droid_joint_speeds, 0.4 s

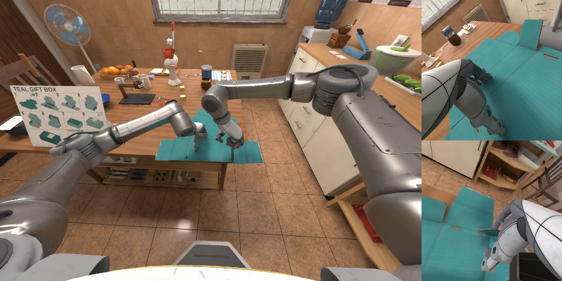R joints 89 33 -88 86 -87 99 -4, 553 -57 93, 7 21 -97, -28 -93 -22, 27, tips 15 20 122, 17 80 124, 7 47 80, -11 44 71. L joints 53 42 -52 99 -140 69 -129, 637 75 17, 2 -5 -100, -98 22 -3, 102, tips 9 6 134, 25 -113 135, 6 -112 135, -11 -113 131. Torso joints 635. Base. Head 2 47. Camera 132 4 573, 68 3 -74, 4 -100 0

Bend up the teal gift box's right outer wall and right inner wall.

[-0.31, 0.83, 0.22, 0.93, -0.35, -0.58, -0.09, 0.73, 0.000, 0.000, 0.000, 0.000, 0.000, 0.000, 0.000, 0.000, 0.000, 0.000, 0.000, 0.000, 0.00, 0.00, 0.00, 0.01, 0.00, 0.00, 0.00, 0.01, 0.000, 0.000, 0.000, 0.000, 0.000, 0.000, 0.000, 0.000, 0.000, 0.000, 0.000, 0.000, -0.001, 0.000, 0.000, 0.000, 0.00, 0.00]
